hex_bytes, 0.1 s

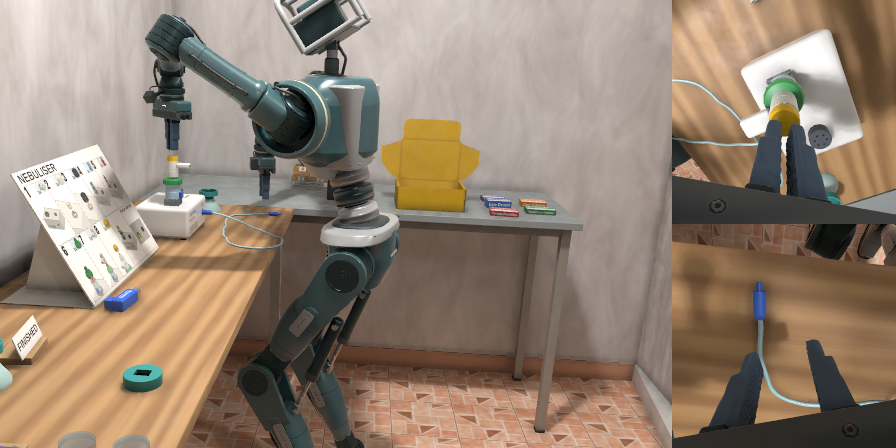R -203 445 2053, 0 100 0, 28 0 -96, 38. L -428 270 1809, -1 100 1, -76 -1 65, 7. Base. Camera 522, 1 25 97, 100 -4 0

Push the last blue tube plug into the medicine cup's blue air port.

86A7A48547FB7FB955A74800800800800800800ECB800800800
